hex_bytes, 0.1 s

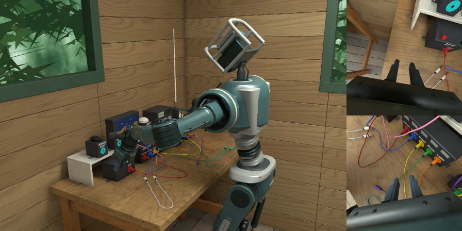R 44 601 1785, -44 86 -25, -50 0 86, 27. L -261 581 1300, -42 87 28, 54 -1 84, 27. Base. Camera 1559, -1 26 97, 100 3 0

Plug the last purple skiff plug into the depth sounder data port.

7DB70487F8CD80169DC09800800800800800800C07800800800
